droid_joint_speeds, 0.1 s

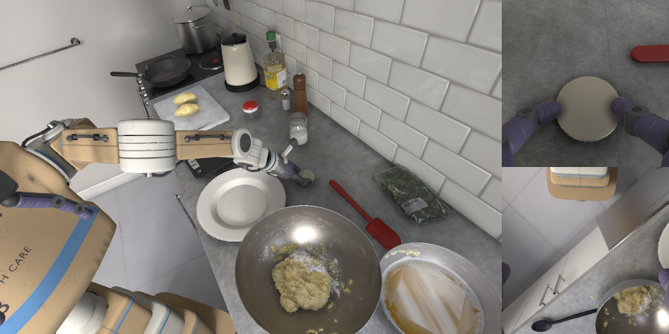R joints 156 -18 -136 56 59 97 -165, 282 34 368, 0 0 -100, 0 100 0, 126, tips 0 -74 146, 0 74 147. L joints 107 -11 130 96 21 -14 -37, 505 535 26, 45 45 -77, 71 -70 0, 42, tips 0 30 145, 0 -29 145. Torso joints 516. Camera 640 -10 649, -35 62 -70, 93 32 -17

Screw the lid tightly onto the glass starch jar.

[0.02, 0.01, -0.01, 0.02, 0.02, -0.02, 0.01, 0.00, 0.000, 0.000, 0.000, 0.000, 0.000, 0.000, 0.21, -0.06, -0.09, 0.04, 0.02, 0.31, 0.17, 0.79, 0.000, 0.000, 0.000, 0.000, 0.000, 0.000, 0.000]
